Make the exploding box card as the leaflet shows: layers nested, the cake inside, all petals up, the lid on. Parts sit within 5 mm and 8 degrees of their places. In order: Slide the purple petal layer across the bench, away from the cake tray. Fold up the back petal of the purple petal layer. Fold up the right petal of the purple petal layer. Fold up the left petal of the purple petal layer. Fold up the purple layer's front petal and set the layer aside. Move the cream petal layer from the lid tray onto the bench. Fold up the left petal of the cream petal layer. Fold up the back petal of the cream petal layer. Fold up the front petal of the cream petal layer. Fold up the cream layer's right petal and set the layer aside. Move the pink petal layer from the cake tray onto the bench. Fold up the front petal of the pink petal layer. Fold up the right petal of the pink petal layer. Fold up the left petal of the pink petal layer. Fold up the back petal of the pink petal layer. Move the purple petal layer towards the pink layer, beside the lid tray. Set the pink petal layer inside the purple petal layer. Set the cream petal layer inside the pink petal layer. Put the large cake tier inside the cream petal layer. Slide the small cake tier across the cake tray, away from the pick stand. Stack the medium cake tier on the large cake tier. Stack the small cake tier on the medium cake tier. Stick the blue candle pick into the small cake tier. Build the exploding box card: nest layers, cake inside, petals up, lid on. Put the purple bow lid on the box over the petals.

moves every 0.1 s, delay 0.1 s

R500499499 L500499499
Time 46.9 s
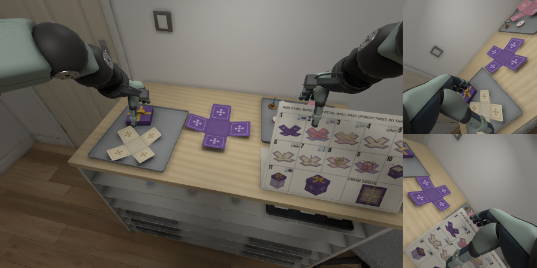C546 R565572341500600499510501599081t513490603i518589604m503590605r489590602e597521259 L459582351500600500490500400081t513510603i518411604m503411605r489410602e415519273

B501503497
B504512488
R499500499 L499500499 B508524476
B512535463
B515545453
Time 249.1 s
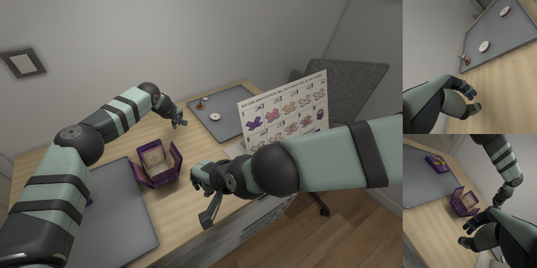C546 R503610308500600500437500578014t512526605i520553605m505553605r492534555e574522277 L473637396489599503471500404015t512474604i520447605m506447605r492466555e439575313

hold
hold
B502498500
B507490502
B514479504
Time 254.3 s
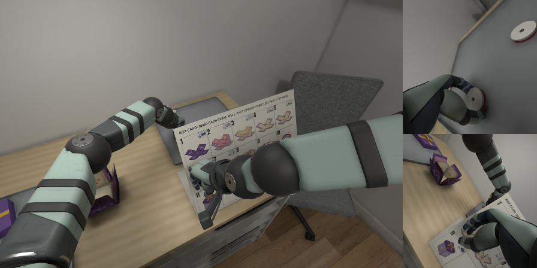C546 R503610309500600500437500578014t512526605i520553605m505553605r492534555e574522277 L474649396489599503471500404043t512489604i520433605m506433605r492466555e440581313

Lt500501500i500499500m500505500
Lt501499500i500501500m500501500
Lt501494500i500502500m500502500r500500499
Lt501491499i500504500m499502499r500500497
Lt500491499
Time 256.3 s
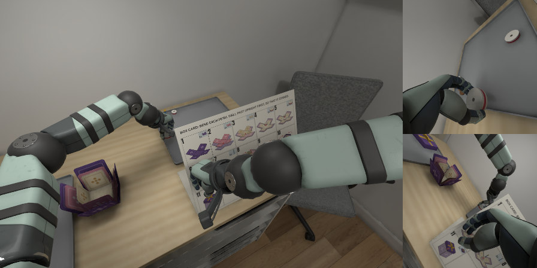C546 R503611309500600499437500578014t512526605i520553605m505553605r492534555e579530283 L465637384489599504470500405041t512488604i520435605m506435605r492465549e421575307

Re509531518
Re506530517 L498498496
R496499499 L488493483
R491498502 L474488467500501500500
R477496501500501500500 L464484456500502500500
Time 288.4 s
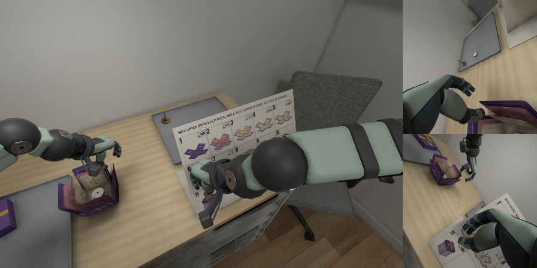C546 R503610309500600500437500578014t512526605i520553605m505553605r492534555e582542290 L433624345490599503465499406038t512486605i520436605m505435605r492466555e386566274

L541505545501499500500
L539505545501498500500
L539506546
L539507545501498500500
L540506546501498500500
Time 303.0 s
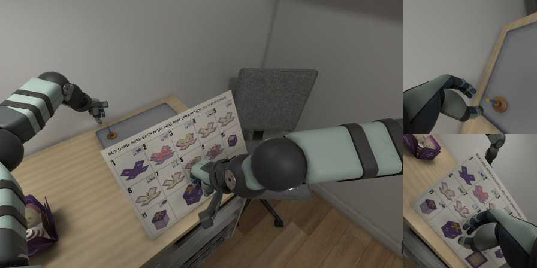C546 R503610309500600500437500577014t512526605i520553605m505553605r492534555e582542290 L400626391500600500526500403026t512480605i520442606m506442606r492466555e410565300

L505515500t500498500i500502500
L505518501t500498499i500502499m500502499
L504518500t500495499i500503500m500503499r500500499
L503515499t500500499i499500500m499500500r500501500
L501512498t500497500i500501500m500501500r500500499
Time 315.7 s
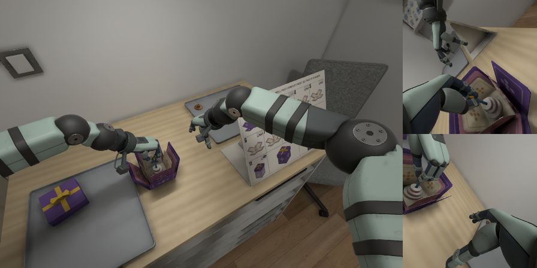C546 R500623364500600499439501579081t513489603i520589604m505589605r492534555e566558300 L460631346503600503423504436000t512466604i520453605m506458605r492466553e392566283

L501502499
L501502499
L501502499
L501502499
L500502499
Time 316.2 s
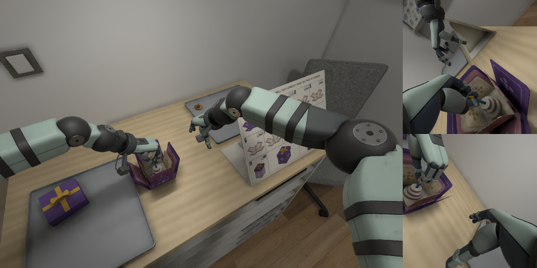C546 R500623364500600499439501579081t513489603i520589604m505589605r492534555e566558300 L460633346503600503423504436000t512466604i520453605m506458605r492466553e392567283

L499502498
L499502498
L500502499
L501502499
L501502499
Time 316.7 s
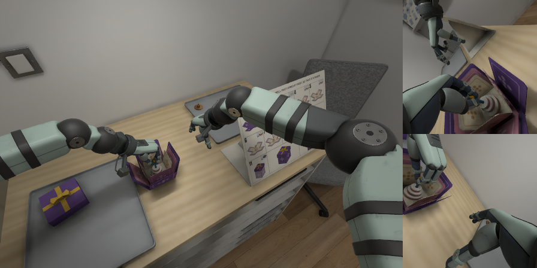C546 R500623364500600499439501579081t513489603i520589604m505589605r492534555e566558300 L460634346503600503423504436000t512466604i520453605m506458605r492466553e392567283

L501502499
L500502499
L501502498
L501502498
L501503499
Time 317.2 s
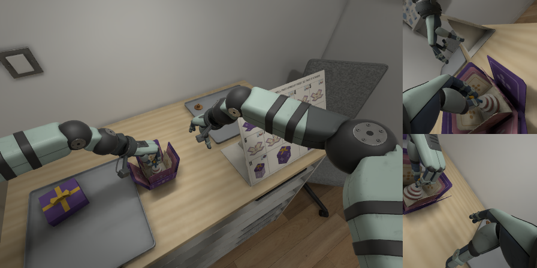C546 R500623364500600499439501579081t513489603i520589604m505589605r492534555e566558300 L460636346503600503423504436000t512466604i520453605m506458605r492466553e392568283

L501504499
L501505499
L501505498
L500504499
hold
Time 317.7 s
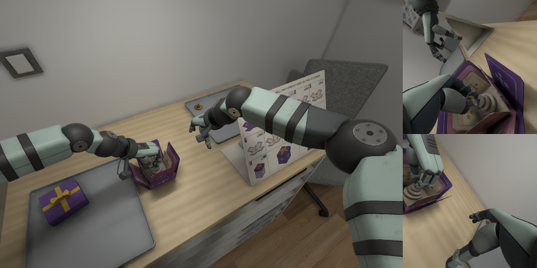C546 R500623364500600499439501579081t513489603i520589604m505589605r492534555e566558300 L460638346503600503423504436000t512466604i520453605m506458605r492466553e392569284

L501500499
L501499499
hold
hold
hold
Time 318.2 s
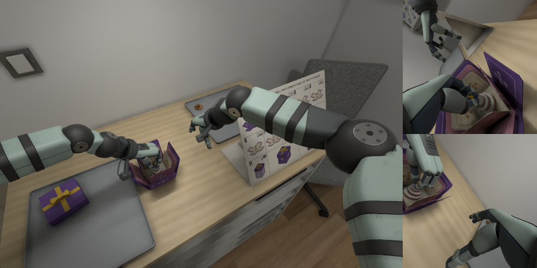C546 R500623364500600499439501579081t513489603i520589604m505589605r492534555e566558300 L460639346503600503423504436000t512466604i520453605m506458605r492466553e392569284

hold
hold
R494499491499500502500 L501499498t500499500
R486499481498500504500 Li500501500
R476500469496500507500 Lt500501500i500499500
R470500462495500508500 Lm500499500
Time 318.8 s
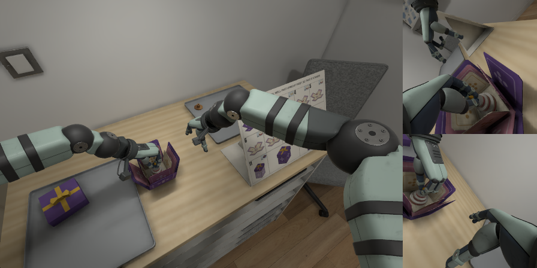C546 R493623355493600495439500580081t513489603i520589604m505589605r492534555e567558300 L460639346503600503423504436000t512466604i520453606m506458605r492466553e392569284

R473500466496500507500 Lt500501500i500499500m500498500
R481499475497500506500 L501499499t500502500i500499500
R491499486 L501496499t500503500i500497500m500496500
L501492499t500507500i500493499m500490500r500500501
L501483499t500510500i500489499m500484500
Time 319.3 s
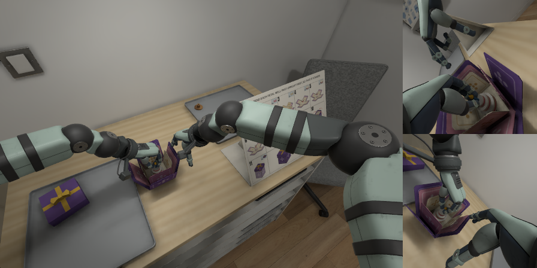C546 R486623346487599491440499580081t513489603i520589604m505589605r492534555e567559300 L460637346503600503423504436006t512469604i520449605m505453605r492466553e392568284

L500476498t500512500i500487499m500484500r500500502
L497469497t500513500i500489500m500488500
L491468494500501501500t500511500i500491500m500492500
L477474487500503501500i500496501r500500501
L463485481499505502500
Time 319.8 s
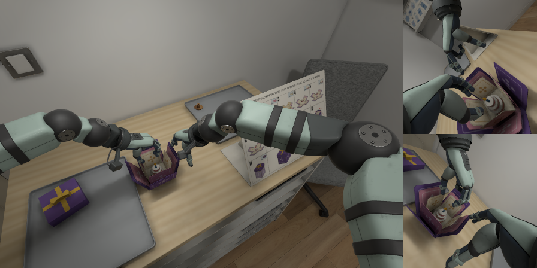C546 R485623346487599491439499580081t513489603i520589604m505589605r492534555e567559300 L453623343502600503421503438039t512486604i520433605m506435605r492466555e389564278

L452494476498506502500i500501500
L449497475498507502500i500501500
L459499479499506501500
L472499486499504501500
L487499493
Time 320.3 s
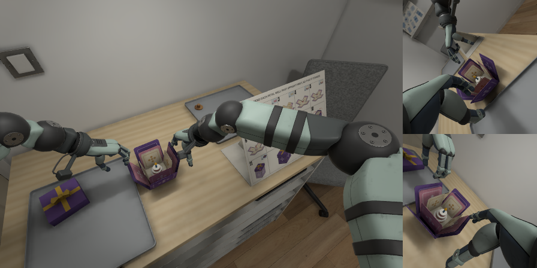C546 R486623347487599491439499580081t513489603i520589604m505589605r492534555e568559301 L434622333500600501416501446040t512487604i520434605m506435605r492466556e382569263

L497499497
hold
hold
hold
Rt515509502i500505498m500503500r500500501
Rt540533498i501515492m500514497r500499513
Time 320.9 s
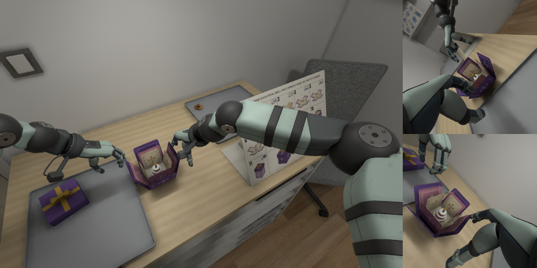C546 R486623347487599491440499580081t513489603i520590604m505589605r492534555e567559300 L432622333500600500416500446040t512487604i520434605m506435605r492466556e381569262

Rt550558483i502525483m499523493r497521540
Rt533575466i502525481m499529487r494564540
Rt501569462i501517485m499523487r494583517
Rt485546473m499513490r496567491
Rt483523486m499507494r499532484
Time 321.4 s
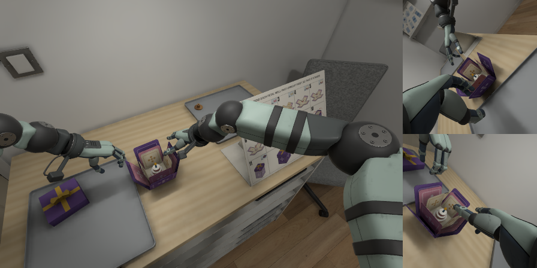C546 R486623347487599491439499580029t558578568i522616587m504624591r486609593e567559300 L432622333500600500416500446040t512487604i520434605m506435605r492466556e381569262

Rt491506498i501501498m500496503r500509493
Rt493496507i502493505m500456517r501484510
Rt490488513i502483512m501416499r504436510
Rt484484513i502483511m501418465r506416479
Rt484486508i501487507m500450451r505436451
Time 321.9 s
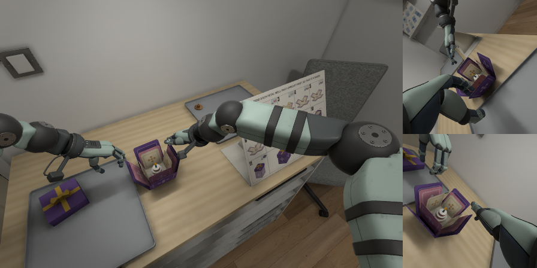C546 R486623347487599491439499580000t543578574i523603597m506563602r488577601e567559300 L432622333500600500416500446040t512487604i520434605m506435605r492466556e381569262

Rt488492503r503473453
Ri501498500
Rt498498500m500500494r500500493
Rt499498501m500501496 Lt501500500
Rt500498500 Lt513494501i500491500m500496501r500500501
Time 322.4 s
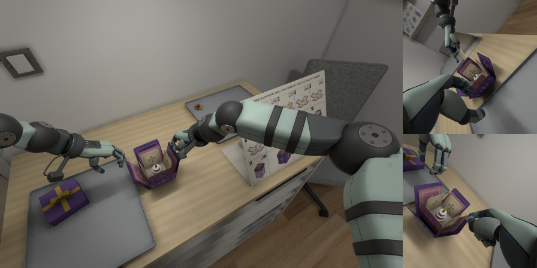C546 R486623347487599491439499580000t528567579i524590604m505533556r492531550e567559300 L432622333500600500416500446040t512487604i520434605m506435605r492466556e381569262

Rt499499500 Lt535477495i501473496m500480503r500501513
Rm500500499 Lt544459482i502457486m499460497r497479540
Lt533445467i502459480m498448485r494436540
Lt500442461i501475484m498461483r494417516
Lt488461472i500488490r497433492
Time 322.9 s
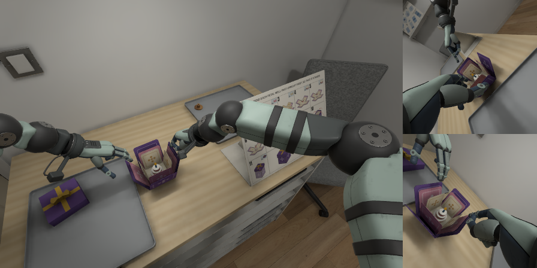C546 R486623347487599491439499580000t527566579i524590604m505534554r492531549e567559300 L432622333500600500416500446041t561442583i522390591m504388600r488432602e381569262

Lt488481486i500493494m500491492
Lt495498500i501499499m500502502r500491493
Lt497506508i502507506m500541516r501518510
Lt491513514i502518514m500582499r504564509
Lt483517514i501522515m501582465r506584477
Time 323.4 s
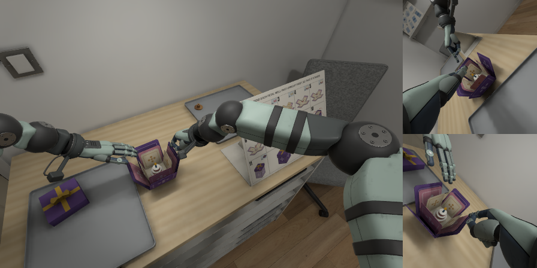C546 R486623347487599491439499580000t527566579i524590604m505534554r492531549e567559300 L432622333500600500416500446013t547417568i523386588m504398603r486393594e381569262

Lt483515511i500518511m502551451r504563454
Lt487507503i500510505m501515465r502526453
Lt495503500i500505502
Lt498502499i500502501m500500494
R501501499 L501500499m500499495r500500497
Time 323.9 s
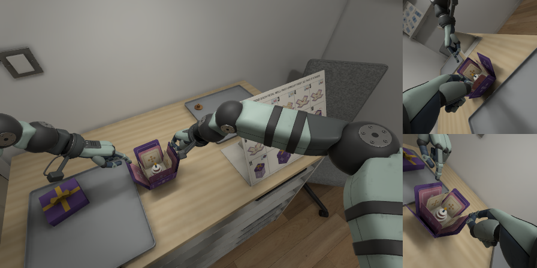C546 R486623347487599491439499580000t527566579i524590604m505534554r492531549e567559300 L432622333500600500416500446000t528432579i524407602m505467557r491469550e381569262

R501506499 L501506499
R501512499e500511502 L501513499
R502517499e499515503 L500518499
R503519500500501500500 L498520498500501500500
R504515500 L496514497
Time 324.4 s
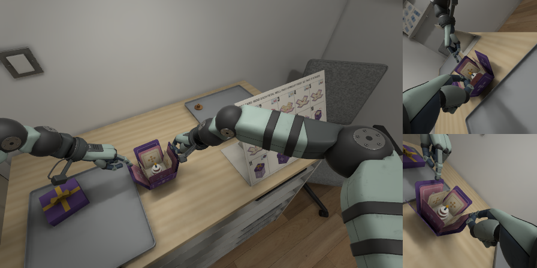C546 R486628347487599491440499580000t527566579i524590604m505534554r492531549e568564301 L432628333500600500416500446000t528434579i524408602m505466553r491469549e381571262

R504509500 L495508496
R502507499 L496505496
R499506498 L499505497
R494502495 L506504502
R490499493 L512502506
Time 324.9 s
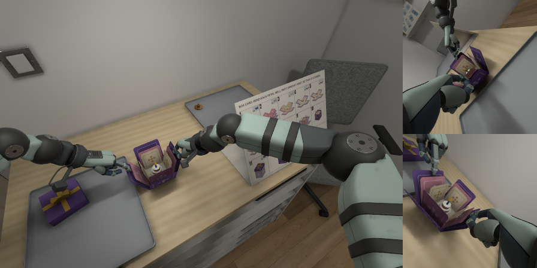C546 R486633347487599491440499580000t527566579i524590604m505534554r492531549e567566302 L430633332500600500415500447000t528434579i524408602m505466553r491469549e381572262

R488498492 L516499508
R490498492 L516497507
R494497494 L512496505
R498497497 L508496503
R504493500 L503494500
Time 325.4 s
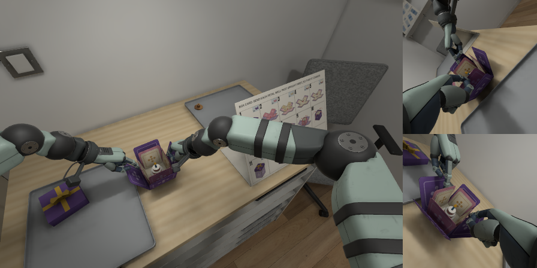C546 R481633344487599491440499580000t527566579i524590604m505534554r492531549e564565302 L437632336500600500415500447000t528434579i524408602m505466553r491469549e383569267

R509488503 L499492498
R515485507 L493488494
R518488508 L488486491
R520495510 L482488487
R518504509 L479495485
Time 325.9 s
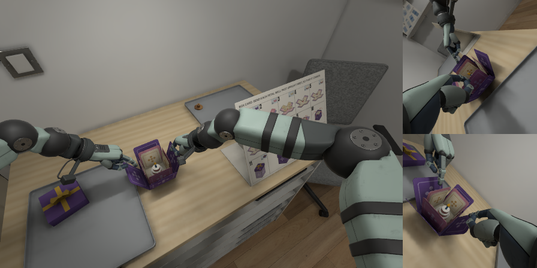C546 R487627347487599491440499580000t527566579i524590604m505534554r492531549e569562301 L433627334500600501415500447000t528434579i524408602m505466553r491469549e381570262

R511510505 L481505488
R502513499 L487512492
R493509494e493509503 L498512498
R487503491e490506503 L507508503
R485499490 L515503506
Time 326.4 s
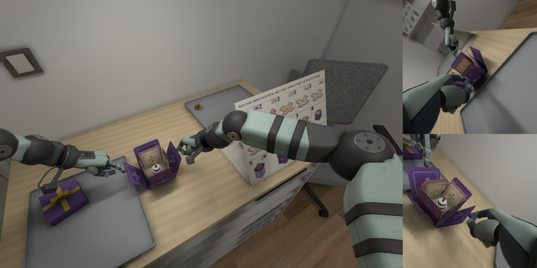C546 R489632348487599491440499580000t527566579i524590604m505534554r492531549e569566301 L427631330500600500415500447000t528434579i524408602m505466553r491469549e380572259

R487498490 L518499508
R491499492 L517497508
R493498494 L514497507
L510498504
R502498499 L508499503
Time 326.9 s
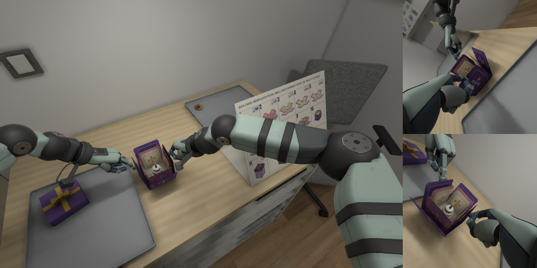C546 R483632345487599491440499580000t527566579i524590604m505534554r492531549e565566302 L435632335500600500415500447000t528434579i524408602m505466553r491469549e382569265

R508496503 L504498500
R511493505 L499498498
R510486504 L494495495
R506480499 L491492493
R500482487501501498500 L492485494
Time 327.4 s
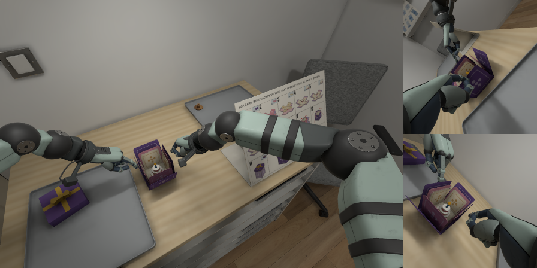C546 R486627347487599491440499580000t527566579i524590604m505534554r492531549e568562301 L433630334500600500415500447000t528434579i524408602m505466553r491469549e381570263

R495490475502502496500 L495480498499500500500
R492496468503503495500e491492499 L501484510498501499500e506494515
R491498465503503495500e487493500 L506491522497502498500
R490499464503503495500e482491500 L509499530495503497500
R490499464503504495500e477489499 L510500534495504497500
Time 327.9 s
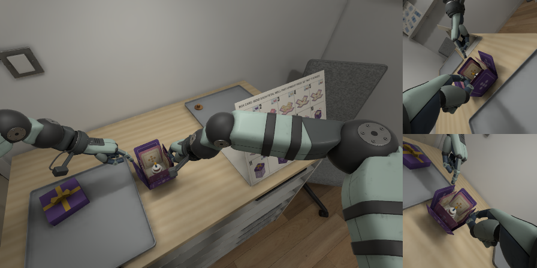C546 R483624334493600496444500583000t527566579i524590604m505534554r492531549e564557300 L433624340502600497414500448000t528434579i524408602m505466553r491469549e385566272

R491500468503503495500 L510501533495504497500
R493499475502502496500 L510500532496503497500
R497499485501501498500 L509500528496502497500
L507500522497502498500
L504499512
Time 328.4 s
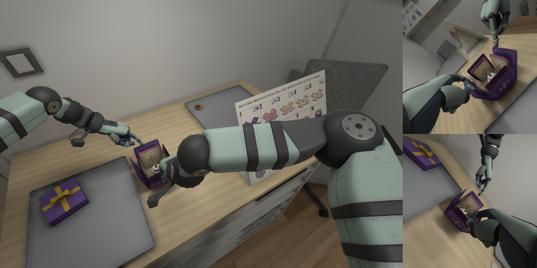C546 R480624321500600500447500585000t527566579i524590604m505534554r492531549e556553299 L438624357508599487411501454000t528434579i524408602m505466553r491469549e398562289

L502499503
R500499498 L501499498500500500500
hold
hold
R501505499 L501504499
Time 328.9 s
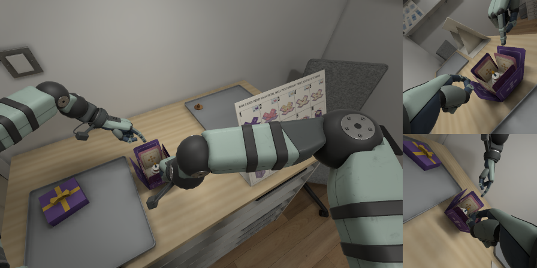C546 R480624321500600500447500585000t527566579i524590604m505534554r492531549e556553299 L438625358508599487411501454000t528434579i524408602m505466553r491469549e399561290

R501510499 L501508498
R501514499 L501512498
R501515498 L500513498
R501512498 L499511501
R502508498 L498507503
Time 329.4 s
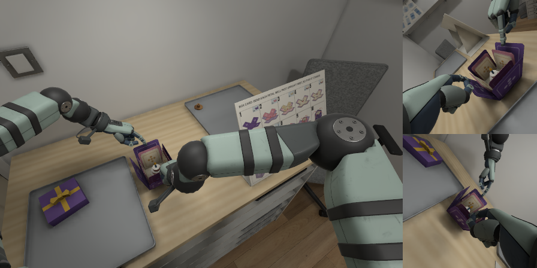C546 R480630321500600499447500585000t527566579i524590604m505534554r492531549e555556300 L438630358508599487411501454000t528434579i524408602m505466553r491469549e399564291

R501505500 L499506502
R499504502 L500506500
R496502506 L503504495
R494499509 L506500490
R494498510 L507498487
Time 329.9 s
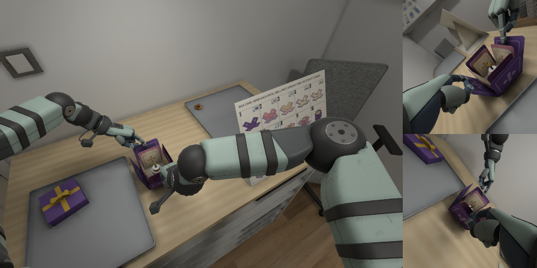C546 R479633323500600499447500585000t527566579i524590604m505534554r492531549e554558300 L438633358508599487411501454000t528434579i524408602m505466553r491469549e398565290

R495497508500500500500 L508497487
R498498504 L507498489
R500497500 L505498493
R503492495 L502495498
R506487491e506495499 L499491503
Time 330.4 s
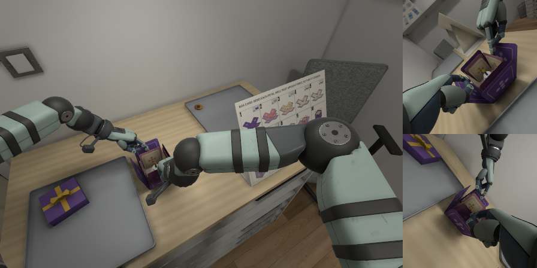C546 R477631326500600499447501585000t527566579i524590604m505534554r492531549e553557300 L440632354508599487411501454000t528434579i524408602m505466553r491469549e396565288

R510486485e509494499 L495487508
R513489480 L492486512
R514497478 L491490516
R512505479 L490497518
R508512487 L492506514
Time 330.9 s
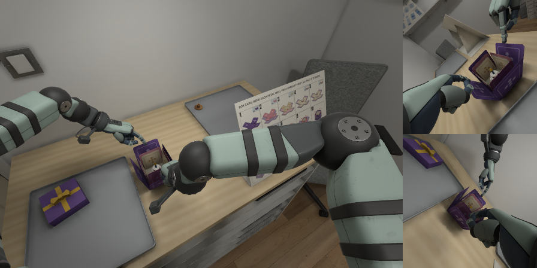C546 R483628317500600499447500585000t527566579i524590604m505534554r492531549e557554300 L436628361508599487411501454000t528434579i524408602m505466553r491469549e401562293

R502514497 L496511507
R496509506 L501511497
R492502513 L506506490
R490497515 L509501484e489507492
R491497514 L510499482
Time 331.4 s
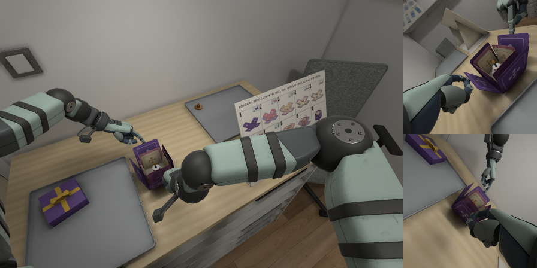C546 R481632320500600499447501585000t527566579i524590604m505534554r492531549e555557300 L436632361508599487411501454000t528434579i524408602m505466553r491469549e400565292

R493498512 L509499484
R495498509 L508498489
R498499506 L505498492
R500499502
R502499496 L500498501
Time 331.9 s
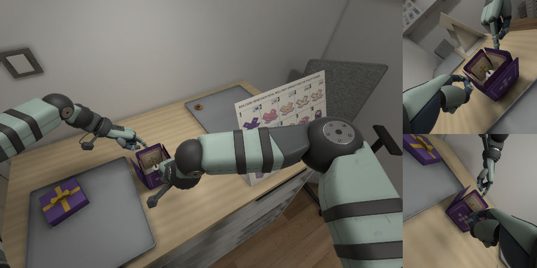C546 R478631325500600499447501585000t527566579i524590604m505534554r492531549e553557300 L439632355508599487411501454000t528434579i524408602m505466553r491469549e397566289

R505496491e504501500 L497497506
R506491490e505499500 L496491507
R506485491 L496485506
R505482493 L498482504
R503483494 L499483502
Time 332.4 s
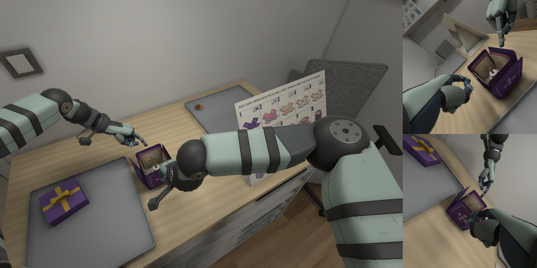C546 R480627322500600499447500585000t527566579i524590604m505534554r492531549e556555300 L437628358508599487411501454000t528434579i524408602m505466553r491469549e399563291

R502490497 L500489500
R501496498
hold
hold
hold
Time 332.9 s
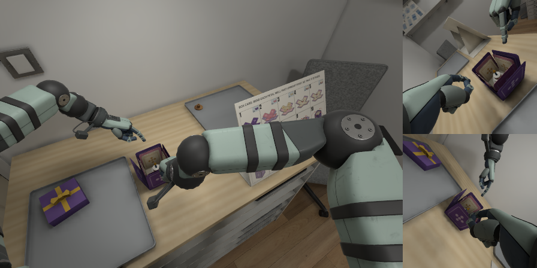C546 R480624321500600499447501585000t527566579i524590604m505534554r492531549e556553299 L437625359508599487411501454000t528434579i524408602m505466553r491469549e400562291

hold
hold
L501499498
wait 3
Lt499506507i499500500m500501504r500500501
Lt497523519i497501501m500500519r500503512
Lt492552527i495502502m499478545r499493538
Lt488562520i495503502m499450547r498461552
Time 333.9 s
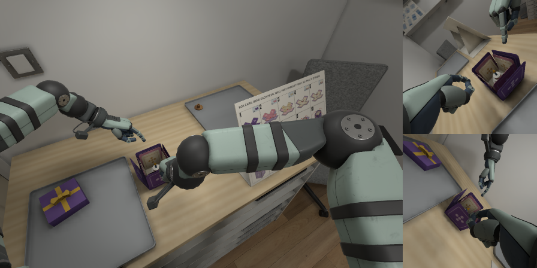C546 R480624321500600499447501585000t527566579i524590604m505534554r492531549e556553299 L437625359508599487411501454000t527445591i522408603m505468564r492471555e400562291

Lt488551508r498445541
Lt491535497m500466510r498448517
Lm500482500
Lr500487498
hold
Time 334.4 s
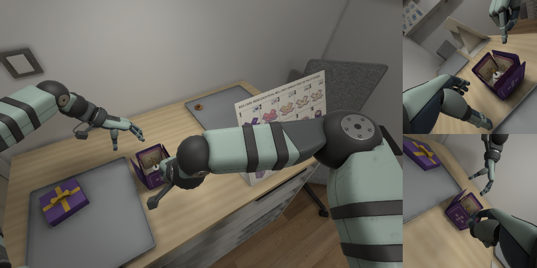C546 R480624321500600499447501585000t527566579i524590604m505534554r492531549e556553299 L437625359508599487411501454081t513509604i518411604m504414606r489414603e400562291

R502499499 L500499497t500498501i500502501m500502500r500501499
R509498498 L494499491501505500500t500494501i500505501m500507500r500506500
R518497497 L485499483502512500500t500491501i500508501m500510500r500509500
R531495496 L473499472503522500500t500489501i500510501m500511500r500510500
R540493496 L464498463504529500500t500491500i500510500m500511500r500511500
